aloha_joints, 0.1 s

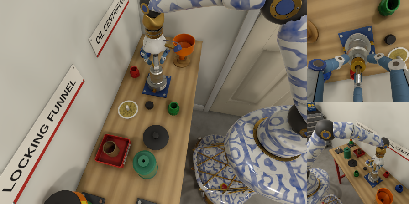R joints 35 33 -5 82 3 65 -71, 472 -321 151, 0 0 -100, 86 51 0, 41, tips 0 -28 146, 25 14 146, -24 14 147. Torso joints 524. Base. Camera 474 164 665, 3 -51 -86, -100 4 -6
[0.606, 0.576, -0.085, 1.435, 0.052, 1.134, -1.236, 0.29, 0.000, -0.028, 0.146, 0.025, 0.014, 0.146, -0.024, 0.014, 0.147, 0.524, 0.000, 0.000, 0.000]

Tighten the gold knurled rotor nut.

[0.678, 0.574, 0.023, 1.436, -0.013, 1.133, -1.679, 0.29, 0.000, -0.027, 0.146, 0.025, 0.014, 0.146, -0.024, 0.014, 0.147, 0.524, 0.000, 0.000, 0.000]
